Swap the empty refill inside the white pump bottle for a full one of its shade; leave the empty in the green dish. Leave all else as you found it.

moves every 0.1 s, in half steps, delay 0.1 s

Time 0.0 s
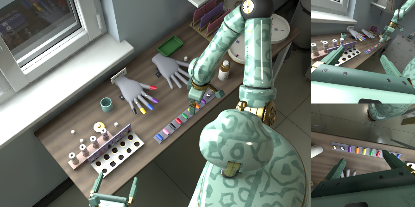C561 R526828432499600500458500409110e564712444 L455807349521524595598489481110e476820238

hold
B498498500
B491493501
L503498500 B482486503
B475480504
B469475505
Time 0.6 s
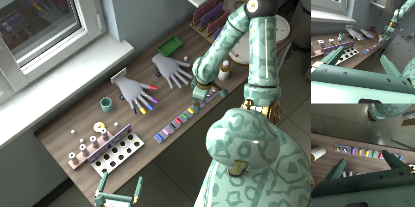C561 R532828433500600500458500409110e568712445 L461807350520524595598489482110e481820238

B466472505
R503498500 B465471506
B465471505
B468474505
B473478504
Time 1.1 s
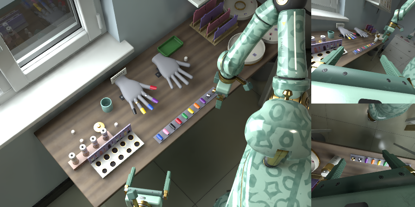C561 R553828439499600500460500408110e588712451 L485807355518524595598489484110e505820243

B480484503
B489491502
hold
hold
hold
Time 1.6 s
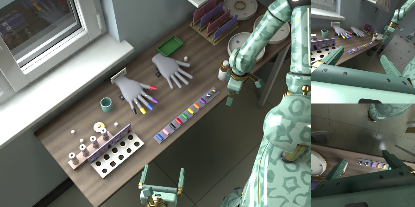C561 R561828441499600500461500408110e599712454 L493807356518524596598489485110e518820245

hold
hold
hold
hold
hold
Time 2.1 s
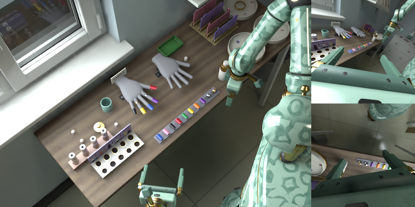C561 R561828441499600500461500408110e598712454 L493807356518524596598489485110e518820245

R496496504502496504500
R484492512503490508500
R472488523507484517500e514494496
R458480535510476525500e521492492
R447470544514468529500e531492492
R439460550519460533500e539494492
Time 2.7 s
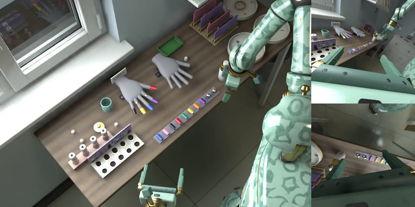C561 R555826446487599504473501404110e602711453 L493807356518524596598489485110e518820245

R435448558525452538500e547494489
R434434559532444542500e554496487
R437420556541438541500e560498486
R444410554548434540500e564504488
R453404550555430538500
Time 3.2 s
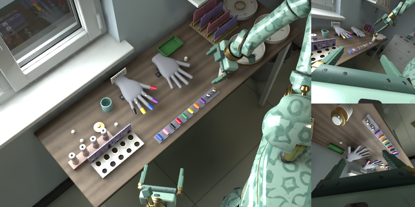C561 R537810461449585514517525405110e614709450 L493807356518524596598489485110e517820245

R467402540562426536500
R481404531567426533500
R497412521574426528500
R511424515579428525500
R525438508582430519500
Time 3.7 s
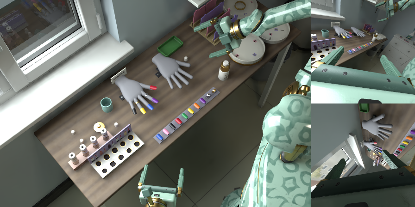C561 R530784471418556508550579464110e633713446 L493807356518524596598489485110e518820245

R536458505582432513500e559544488
R544476502581436508500e555548490
R551494503580438504500e548550491
R554508505575442500500e541548493
R556520509569446497500e534548495
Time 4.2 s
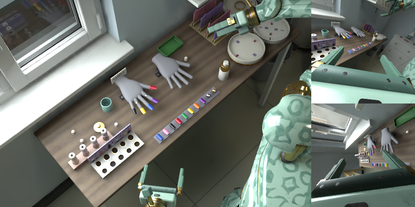C561 R540774473412546492534574558110e649725443 L493807356518524596598489485110e517820245

R554528511563452495500e530548497
R553536512558456492500e523544499
R551538515549460490500e518542500
R546536517542466489500e513536501
R539532516536472489500e510530501
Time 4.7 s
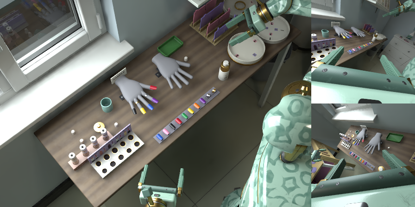C561 R554781476419557484503531595110e657738442 L493807356518524595598489485110e517820245

R533528514531476490500e507526501
R526524513524480491500e503520503
R519518509517486493500e501514501
R512510505510492495500e501508501
hold
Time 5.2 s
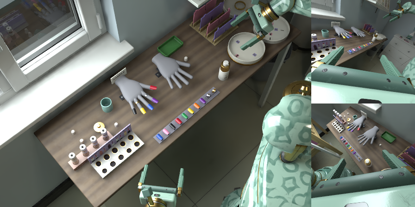C561 R563789480429569485480501598110e658745442 L493807356518524595598489485110e517820245

R503500500
R500500500500500500500
hold
hold
L501496501
L503490505503502500500
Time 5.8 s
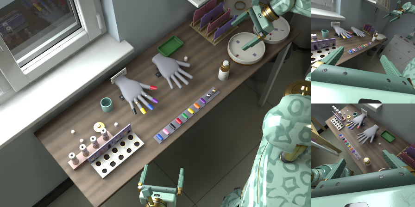C561 R564790481430570485479500598110e658745442 L493807356518524595598489485110e518820245

L508478515508506499500e486498509
L513464525514508502500e475492513
L519450533517512502500e467490519
L525436538521514500500e461486526
L528426544525516498500e452480530
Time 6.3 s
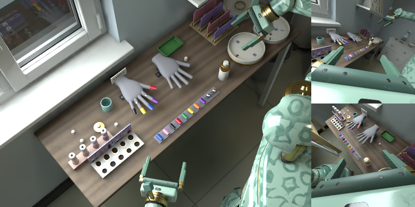C561 R564790481430570485479500598110e658745442 L496799362524515596597492477110e512818249

L532418545528518498500e445474534
L534414546527516497500e443466537
L535412545525516496500e440458540
L534416543522514493500e439448542
L530422545518512492500e439438542
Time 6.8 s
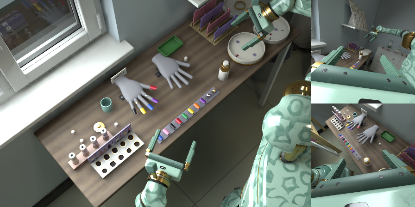C561 R564790481430570485479500598110e658745442 L504779373537494593593497463110e497810258

L524430548512508492500e440428543
L517442550505504494500e444420542
L509456550498498493500e448414537
L497470551494490495500e457408531
L485482551489486498500e465402528
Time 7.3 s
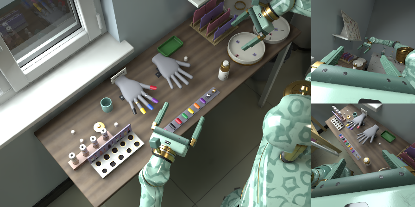C561 R564790481430570485479500598110e658746442 L511760388543481588589494455110e481790270

L472494547483480501500e473400524
L460506542480474504500
L448512534481472507500
L439514526481470510500e495406512
L436514518479468511500e501414508
